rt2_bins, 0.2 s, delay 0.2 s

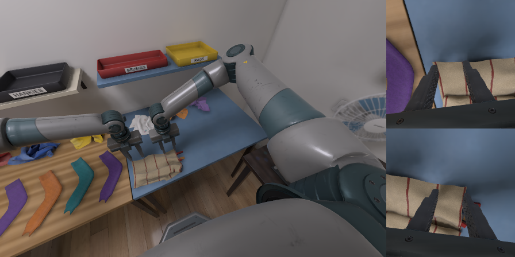R 522 -53 46, 0 -1 -100, 1 -100 1, 46. L 543 116 47, 0 0 -100, 0 -100 0, 46. Base. Head -23 49. Camera 128 -30 652, 60 -25 -76, -38 -92 0

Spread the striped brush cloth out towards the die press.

0 131 129 118 128 128 128 163 128 127 117 128 128 128 163 128 128 128 128 128
